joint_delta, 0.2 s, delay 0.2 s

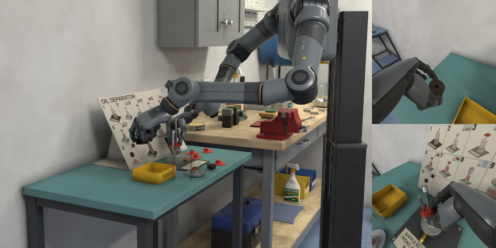R joints 43 47 -92 87 -15 -21 147, 548 -37 90, -2 62 -78, 98 -13 -13, 7, tips 17 28 124, 24 58 125, 6 45 65, -13 42 58. L joints 7 39 -17 94 26 -47 66, 634 323 174, 22 -45 -86, -85 -53 6, 21, tips 16 -21 123, 26 -72 125, 6 -45 63, -14 -43 56. Torso joints 890. Base. Camera 446 1897 502, 3 -98 -17, -100 -3 0

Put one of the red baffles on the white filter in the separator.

R484488512477483509503493t502508498i499493497m500500500r500500500 L500500500501500499500485t503487497i499512497m500500500r500500500 B500500500
